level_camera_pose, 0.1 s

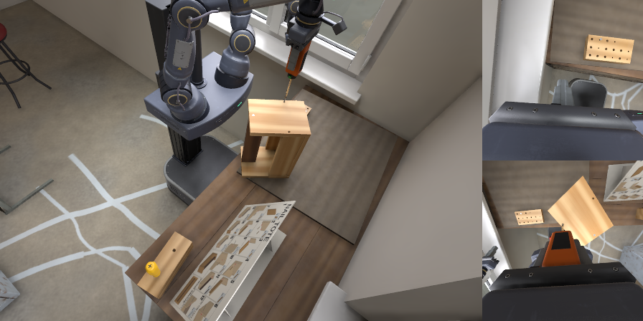R 209 489 670, 2 100 0, -56 1 -83, 42. L 333 756 1080, 29 94 -19, -54 0 -84, 0. Base. Camera 970, 8 84 53, 100 -9 0
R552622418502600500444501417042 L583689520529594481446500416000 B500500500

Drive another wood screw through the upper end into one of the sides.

R552626418501600500444500417032 L583689520528594481446499416000
